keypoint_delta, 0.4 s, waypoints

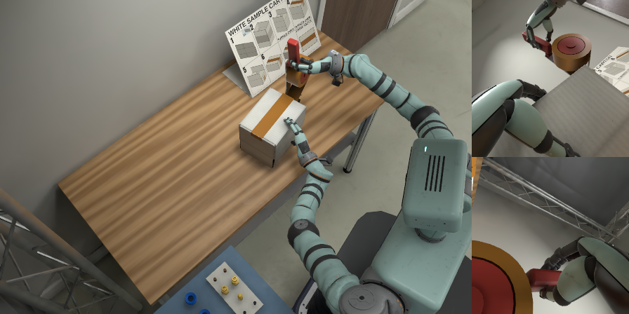R 158 1074 964, -85 15 51, -52 -47 -72, 15, tips 3 24 103, 19 47 104, 7 56 106. L 150 1285 828, -43 46 78, 22 89 -40, 81, tips 13 10 103, 18 -89 104, 4 -90 105. Base. Camera 1419, -3 87 49, 100 4 0

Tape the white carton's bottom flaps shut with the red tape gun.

R499494501492492489507505510t524535482i498488495m497480490 L498504501501496501502513497t500500501i500515503m500513502 B500500500
